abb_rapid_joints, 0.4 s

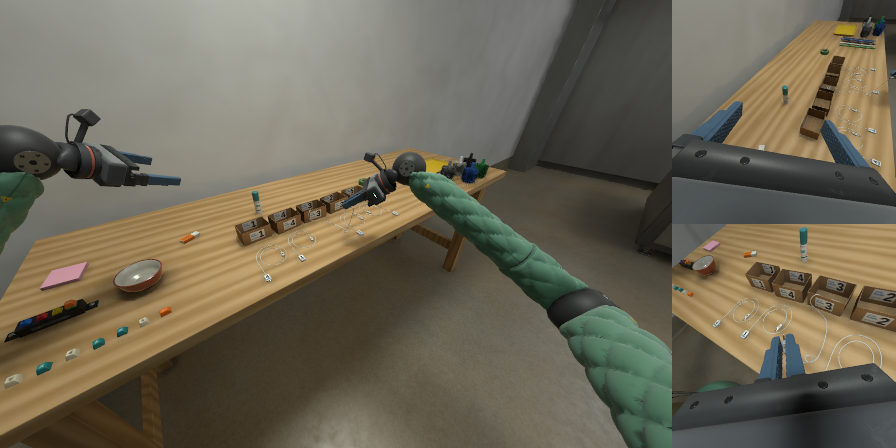R joints 63 30 -51 105 -89 69 -21, 775 59 143, 7 79 -60, 100 -9 0, 7. L joints 5 65 31 129 -105 69 -5, 635 524 279, 87 -26 -42, -39 -88 -27, 110. Torso joints 530. Camera 149 15 470, 84 11 -54, 13 -99 0
T_ROB_R: MoveAbsJ [63.4,29.6,-50.6,104.6,-89.4,69.0,-21.2], vmax, fine, tool0;
T_ROB_R: g_MoveTo 6.9;
T_ROB_L: MoveAbsJ [4.5,64.8,31.3,128.8,-105.5,69.3,-4.7], vmax, fine, tool0;
T_ROB_L: g_MoveTo 110.0;
Set_torso [529.6];

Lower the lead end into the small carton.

T_ROB_R: MoveAbsJ [71.4,23.5,-49.8,97.0,-86.7,72.4,-20.5], vmax, fine, tool0;
T_ROB_R: g_MoveTo 0.0;
T_ROB_L: MoveAbsJ [4.5,64.8,31.4,128.9,-105.4,69.4,-4.7], vmax, fine, tool0;
